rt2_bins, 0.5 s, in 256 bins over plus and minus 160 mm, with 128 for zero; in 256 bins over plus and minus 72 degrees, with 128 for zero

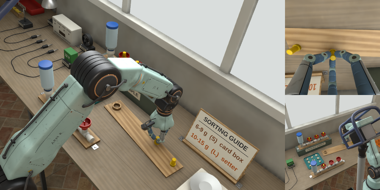R 529 8 46, 0 0 -100, 49 87 0, 12, tips 0 -13 146, 13 7 146, -12 7 146. Base. Camera -85 -510 927, 53 56 -64, 79 -60 12

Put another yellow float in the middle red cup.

0 102 162 198 128 128 132 255 128 128 128 128 128 128 128 128 128 128 128 128
